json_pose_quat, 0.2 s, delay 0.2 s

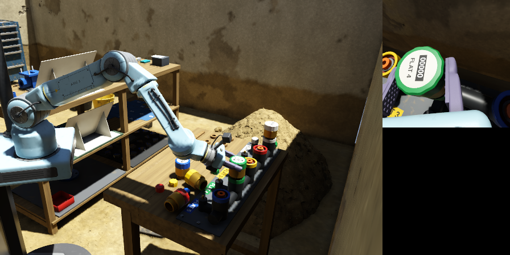R 729 -397 143, 87 -30 -38, -32 -95 0, 57. Base. Camera 342 -1201 674, 25 88 -41, 97 -26 3
{"arm": {"position": [0.729, -0.397, 0.143], "rotation": [0.092, 0.821, -0.135, 0.547], "gripper": 0.057}, "base": [0.000, 0.000, 0.000]}

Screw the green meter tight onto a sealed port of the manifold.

{"arm": {"position": [0.727, -0.396, 0.143], "rotation": [0.112, 0.813, -0.168, 0.546], "gripper": 0.047}}
